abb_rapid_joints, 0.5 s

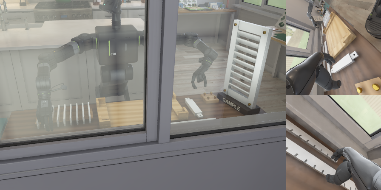R joints 80 53 -74 55 78 -52 4, 645 -482 875, -1 0 -100, 100 -6 -1, 54, tips 15 12 124, 24 82 126, 6 82 125, -10 40 66, -21 39 60. L joints 64 84 -64 87 125 -62 -101, 464 459 908, 42 5 -91, -12 99 0, 61, tips 15 -9 124, 24 -85 126, 6 -85 125, -10 -40 66, -22 -39 60. Torso joints 255. Base. Camera 1927 -368 1653, -86 26 -45, 28 96 1
T_ROB_R: MoveAbsJ [79.6,53.3,-74.1,54.7,78.1,-51.6,4.5], vmax, fine, tool0;
T_ROB_R: g_MoveTo 54.4;
T_ROB_R: Set_thumb [15.2,12.3,124.3];
T_ROB_R: Set_index [23.6,81.8,125.7];
T_ROB_R: Set_middle [6.5,81.7,125.1];
T_ROB_R: Set_ring [-10.4,39.9,66.2];
T_ROB_R: Set_little [-21.5,39.2,59.9];
T_ROB_L: MoveAbsJ [64.5,84.1,-64.2,87.1,125.1,-61.7,-100.5], vmax, fine, tool0;
T_ROB_L: g_MoveTo 60.6;
T_ROB_L: Set_thumb [15.0,-9.2,124.4];
T_ROB_L: Set_index [24.1,-84.7,125.6];
T_ROB_L: Set_middle [6.2,-84.9,125.3];
T_ROB_L: Set_ring [-9.8,-39.9,66.4];
T_ROB_L: Set_little [-21.7,-39.1,60.0];
Set_torso [254.7];
Set_base [0.0,0.0,0.0];

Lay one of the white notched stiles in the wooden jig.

T_ROB_R: MoveAbsJ [74.5,49.1,-73.2,47.8,78.5,-45.7,1.3], vmax, fine, tool0;
T_ROB_R: g_MoveTo 54.9;
T_ROB_R: Set_index [23.7,81.6,125.7];
T_ROB_R: Set_middle [6.6,81.6,125.2];
T_ROB_R: Set_little [-20.9,38.4,59.9];
T_ROB_L: MoveAbsJ [64.5,84.1,-64.2,87.1,125.2,-61.7,-100.5], vmax, fine, tool0;
T_ROB_L: g_MoveTo 61.2;
T_ROB_L: Set_thumb [15.2,-8.8,124.4];
T_ROB_L: Set_index [24.1,-84.9,125.6];
T_ROB_L: Set_middle [6.1,-85.4,125.4];
T_ROB_L: Set_ring [-9.7,-40.1,66.0];
T_ROB_L: Set_little [-20.8,-39.3,59.5];
Set_base [-0.1,0.1,0.0];
